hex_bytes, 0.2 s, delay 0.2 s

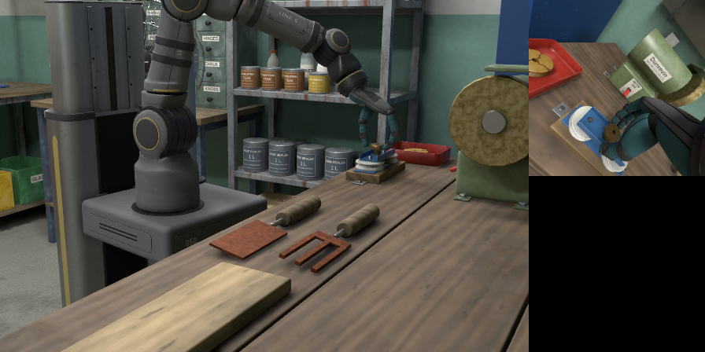R 230 246 1250, -1 100 0, 84 1 -54, 34, tips 13 16 105, 18 62 105, 3 63 106. Base. Camera 312, 0 25 97, 100 0 0

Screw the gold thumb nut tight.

7F08037F57FC7FD53B936800800800800800800800800800800800800
